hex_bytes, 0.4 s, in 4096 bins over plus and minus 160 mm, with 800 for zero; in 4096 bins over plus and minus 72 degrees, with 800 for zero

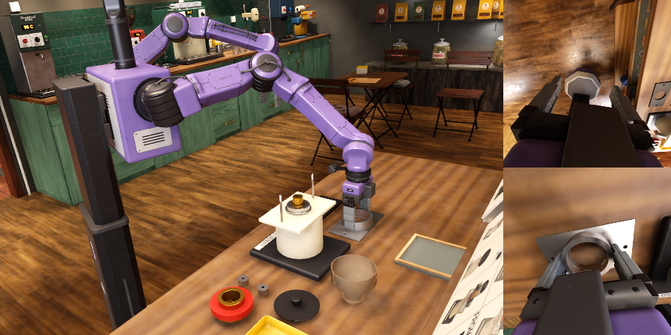R 256 611 1057, 0 100 0, -62 0 -78, 87. L 43 380 1589, 0 100 0, 53 0 -85, 94. Base. Camera 633, -3 38 93, 100 8 0

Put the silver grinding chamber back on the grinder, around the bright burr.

8018017287FF8008072D3800800800800800800000800800800
